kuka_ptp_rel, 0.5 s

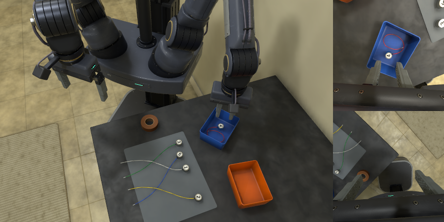R joints -47 38 -11 71 -9 84 40, 443 51 1028, 0 0 -100, 0 -100 0, 110. L joints 28 -2 -10 119 -20 52 -18, 271 421 889, 0 0 -100, 14 -99 0, 31. Torso joints 434. Camera 786 437 1567, -54 -23 -81, -38 92 0

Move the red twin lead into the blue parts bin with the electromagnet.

R: PTP_REL {A1 0.03, A2 0.08, A3 0.01, A4 -0.10, A5 0.01, A6 0.03, A7 -0.03}
L: PTP_REL {A1 -1.84, A2 -5.15, A3 2.07, A4 -5.15, A5 0.77, A6 10.97, A7 0.22}
